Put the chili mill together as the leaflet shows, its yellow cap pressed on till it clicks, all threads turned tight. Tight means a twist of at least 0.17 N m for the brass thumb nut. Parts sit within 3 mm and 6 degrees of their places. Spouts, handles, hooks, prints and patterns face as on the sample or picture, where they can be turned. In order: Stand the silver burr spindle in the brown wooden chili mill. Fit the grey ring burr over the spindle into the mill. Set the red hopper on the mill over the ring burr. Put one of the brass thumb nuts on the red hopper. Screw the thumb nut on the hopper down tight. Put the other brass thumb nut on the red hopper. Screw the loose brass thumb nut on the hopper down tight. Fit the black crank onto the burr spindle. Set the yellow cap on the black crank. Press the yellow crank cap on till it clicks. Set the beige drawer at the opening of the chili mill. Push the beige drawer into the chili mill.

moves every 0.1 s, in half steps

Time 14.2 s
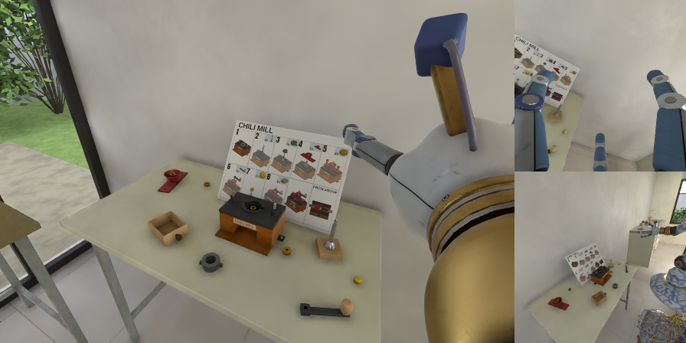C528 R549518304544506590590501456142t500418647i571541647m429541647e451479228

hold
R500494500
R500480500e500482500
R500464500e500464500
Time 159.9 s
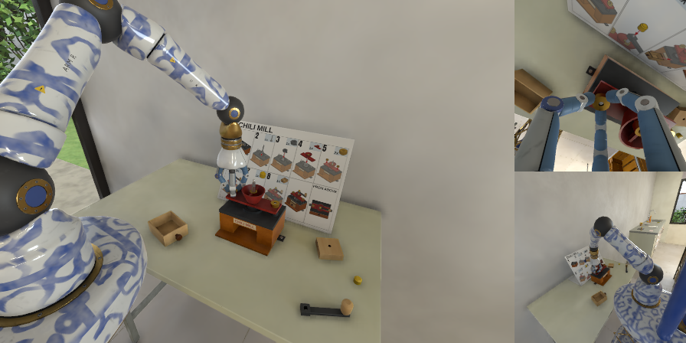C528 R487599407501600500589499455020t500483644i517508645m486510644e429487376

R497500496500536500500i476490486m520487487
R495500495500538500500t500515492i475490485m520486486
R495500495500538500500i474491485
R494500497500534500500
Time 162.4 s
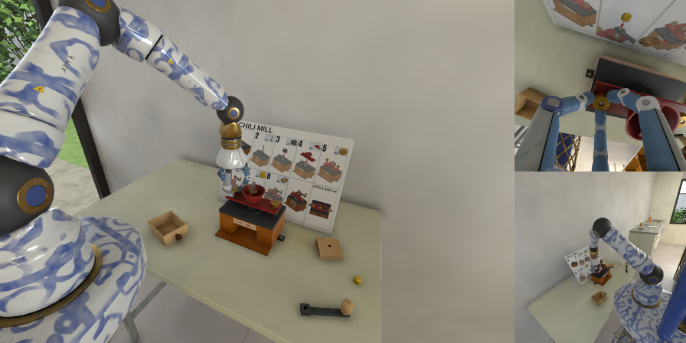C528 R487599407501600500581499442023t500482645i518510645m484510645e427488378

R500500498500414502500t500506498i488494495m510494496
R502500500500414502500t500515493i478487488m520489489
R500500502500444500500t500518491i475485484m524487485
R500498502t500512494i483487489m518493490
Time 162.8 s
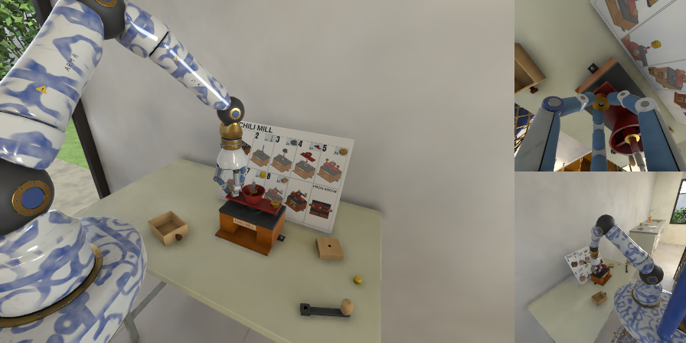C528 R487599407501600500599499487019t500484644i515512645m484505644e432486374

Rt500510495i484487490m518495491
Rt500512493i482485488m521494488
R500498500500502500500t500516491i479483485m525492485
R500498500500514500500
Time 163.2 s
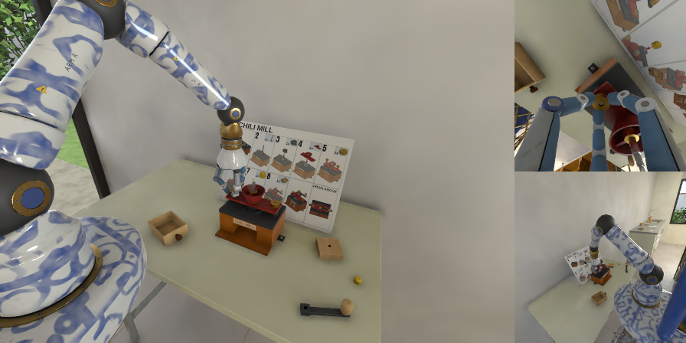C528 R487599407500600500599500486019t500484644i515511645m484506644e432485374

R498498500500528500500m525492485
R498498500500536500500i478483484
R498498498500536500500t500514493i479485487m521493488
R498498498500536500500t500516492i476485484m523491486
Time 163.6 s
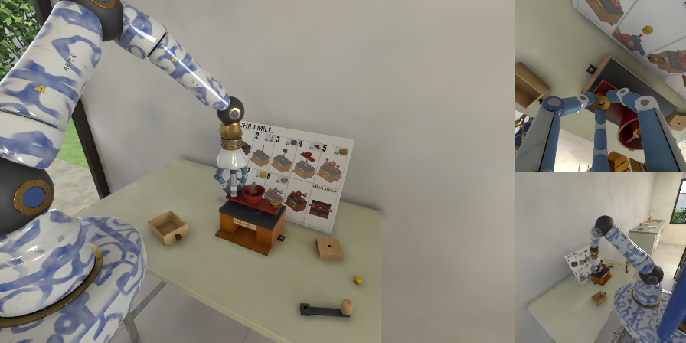C528 R487599407500600500592500461019t500483644i518508645m487509644e430486375

R496498499500536500500t500514492i476487485m519491488
R498498500500536500500t500509496i480492490m512493493
R498498500500536500500t500510495i478492489m513492492e485508510
R498498500500536500500t500512494i475490486m515490490
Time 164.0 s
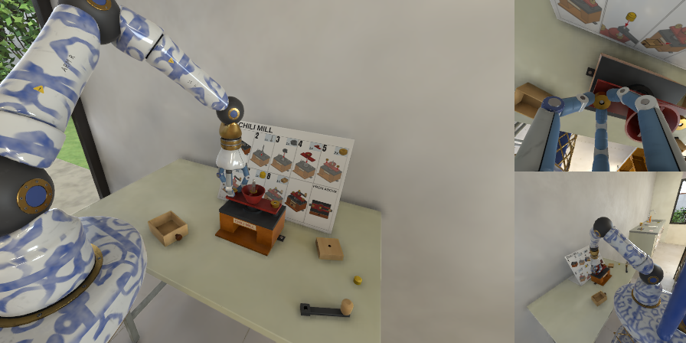C528 R487599407500600500578500438019t500483644i519508646m488509644e428488377

R498500500500534500500t500515492i472489484m517488488
R498500500500522500500t500516491i471489482m518487487
R498498500i470489482
R498498500500502500500i471490483
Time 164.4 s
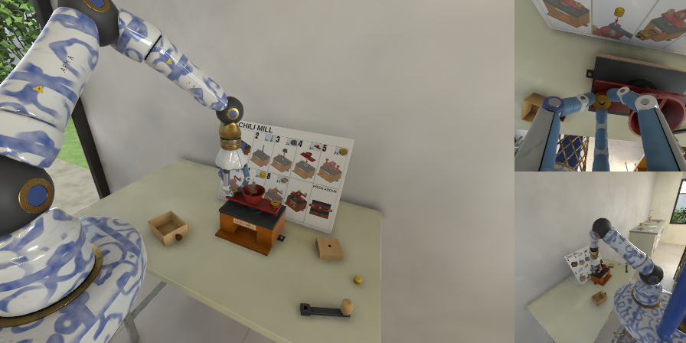C528 R487599407501600500570500428019t500484644i519508646m489509644e426488378

hold
Rt500512494i477490487m514489490
Rt500505498i490497496m506495497
R498498500500496500500t500499500i500500501m499500500
R500498500500466500500i500501500
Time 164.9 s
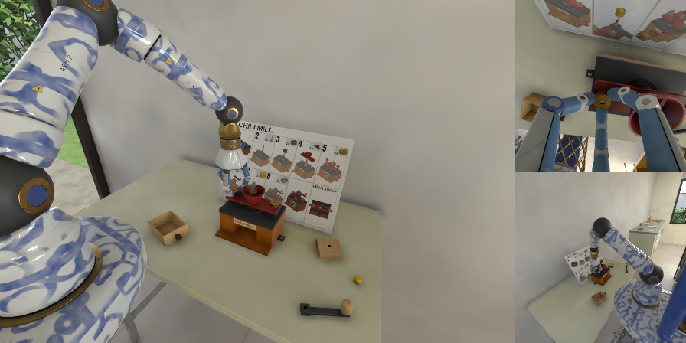C528 R486599407501600500573499431022t500483644i521509647m487510645e426488378

R502500502498432502500t500498501i496501499m498498501
R504500502498414502500t500507498i484493493m510492495
R504500502500414500500t500515493i475487486m520488487
R502500502502444500500t500518490i474484483m526488483
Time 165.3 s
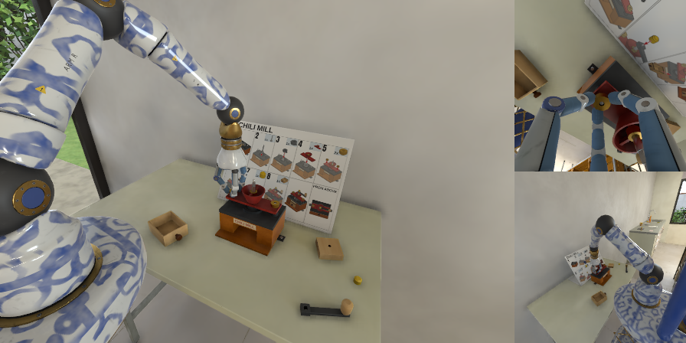C528 R487599407501600500599499484019t500484645i516513646m484504645e431486375

Ri477482483m527491483
Rt500517491i478481484m528493484
R502498502500500500500i479481484
Ri479480484m528494484
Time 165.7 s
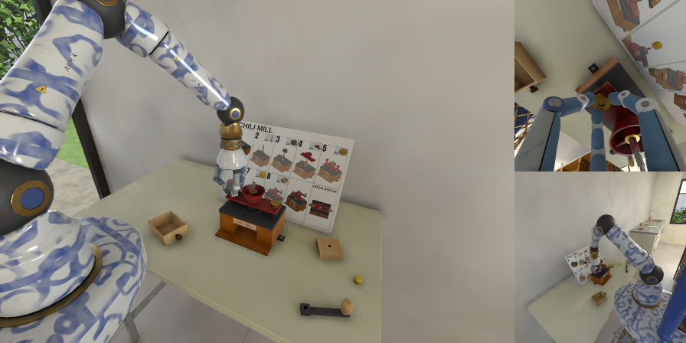C528 R487599407500600500599500488019t500484644i516512645m484503644e432485374

R502498502500502500500
R500498500500514500500
R500498500500528500500m528495484
R500498500500536500500
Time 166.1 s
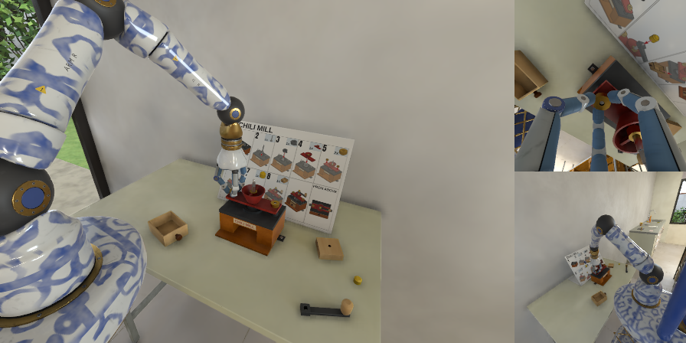C528 R487599407500600500597500475018t500484644i518510646m486505644e432486374

R500498500500538500500e484508512
R498498500500538498500
R498498500500538498500i474485483m524492485
R500498502500538500500
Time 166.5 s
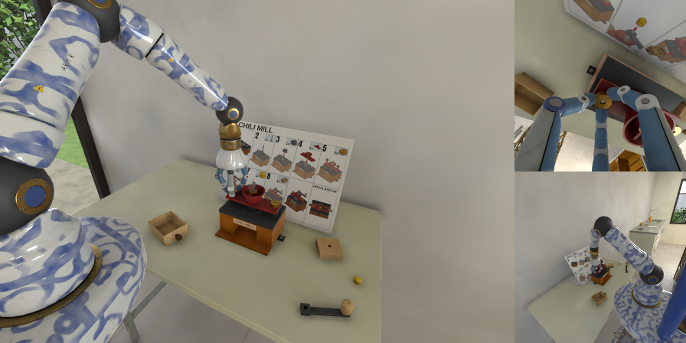C528 R486599406500600500586500449018t500485644i522507646m490509644e428487376

R500498502500538500500i471488483m521489486
R500498502500538500500
R500498502500536500500i469491483m519486486
R502498502500524500500
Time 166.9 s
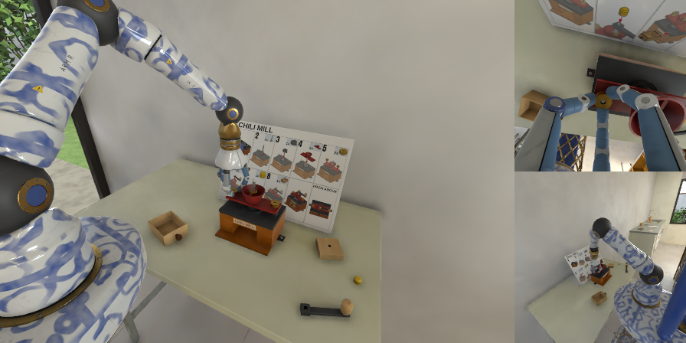C528 R486599407500600500571500430018t500485644i522505646m491510644e427488378

Ri468493483m518484486
R502498500
Ri467494483m518484486
Rt500512493i473492486m515488489
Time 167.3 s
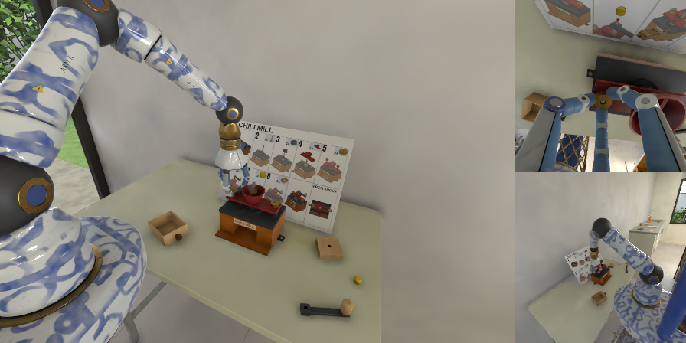C528 R486599407500600500570500429018t500485644i521507646m490509644e426488378

Rt500505498i489498497m506495497
Rt500499500i501500500m500501500
Rt500499500m499501500
Ri501501499
hold
R500500500500498500500
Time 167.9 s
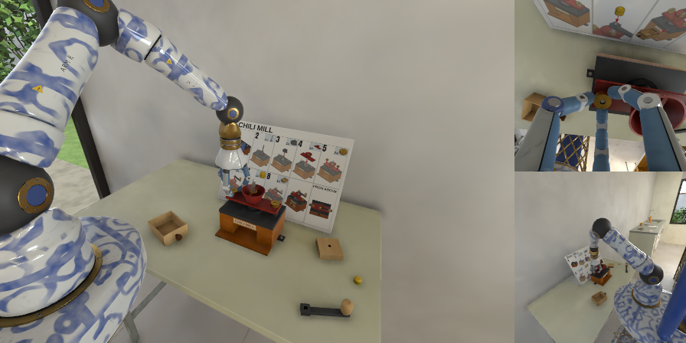C528 R486599407500600500570500428023t500482645i524507646m488511645e426488378

R502500500500466500500
R504500501500430500500t500496502i497505501m495499502
R504500502500414500500i495503501
R504500502500414500500i495502501
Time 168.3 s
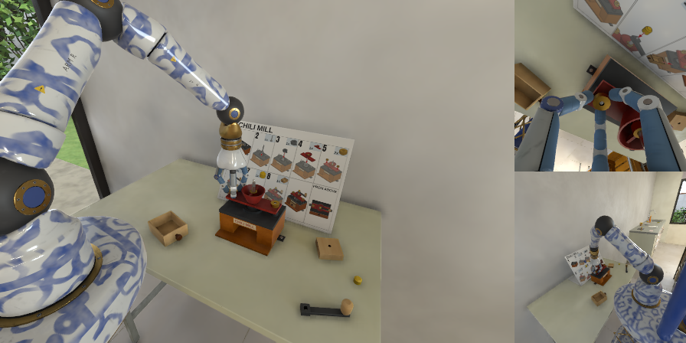C528 R487599407501600500596499471026t500479646i521511647m483509647e430486375

R502498502500446502500i495499500
R502498502500480500500i495498500
R500500500i495497500
R498500500500500500500i498499500
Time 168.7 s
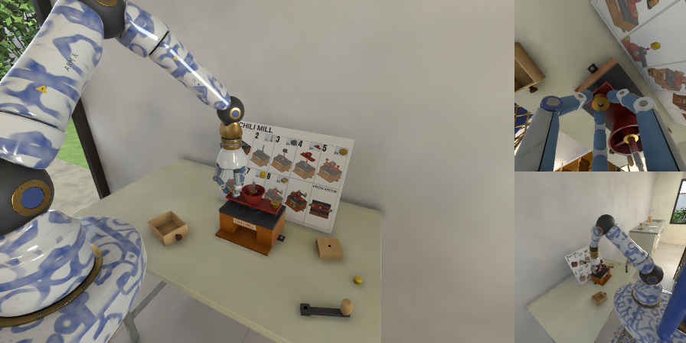C528 R487599407501600500599499488025t500479647i517510647m482510647e432485374

Rt500508497i490494495m511494495
Rt500516493i480488488m521488488
R500500498500504500500t500521489i473484481m528484481
R498500498500518500500t500516492i477487485m524487485
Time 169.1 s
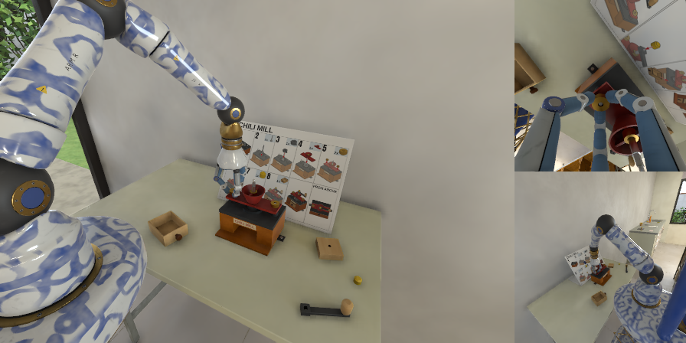C528 R487599407500600500599500485019t500483645i516508646m485509646e432485374

R499498496500530500500t500517491i474487483m525486483
R499498496500534500500t500518490i472487482m526484482
R497498496500536500500i471489482m524483482e485508510
R497498496500538500500i470491481
